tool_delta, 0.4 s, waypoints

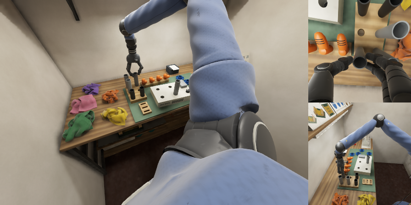R -168 460 843, 0 100 0, -91 0 -40, 33, tips 0 -30 177, 15 26 178, -15 25 178. Base. Head -46 44. Camera 629, 0 70 72, 100 0 0

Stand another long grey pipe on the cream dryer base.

R500500473500500500482t500516496i500488497m500490497 B500500500
